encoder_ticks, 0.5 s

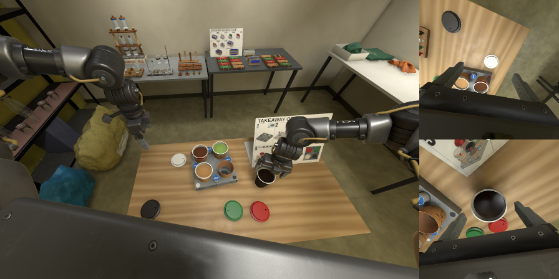R joints 87 31 -118 110 -62 -12 -4, 445 -226 141, 0 0 -100, -15 -99 0, 108. L joints 114 47 -119 121 -72 8 92, 450 329 312, 0 0 -100, 93 36 0, 108. Torso joints 883. Base. Camera 123 10 771, 60 9 -80, 15 -99 0
3038,2397,703,3303,1337,1906,2000,108,3340,2588,689,3423,1227,2134,3090,108,883,0,0,2048

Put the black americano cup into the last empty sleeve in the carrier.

3007,2389,697,3269,1356,1891,1974,108,3339,2587,689,3421,1227,2135,3089,108,882,0,0,2048
